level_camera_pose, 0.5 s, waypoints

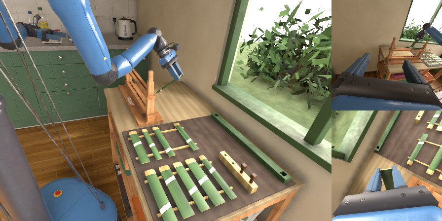R 89 344 915, 59 80 -12, -45 20 -87, 32. L -646 270 1278, 98 14 11, 11 0 -99, 94. Base. Camera 589, 4 52 86, 100 -7 0
R522586479559580488455520413032 L338568569598514511511500401094 B500500500

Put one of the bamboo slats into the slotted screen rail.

R497563514586550505493522403000
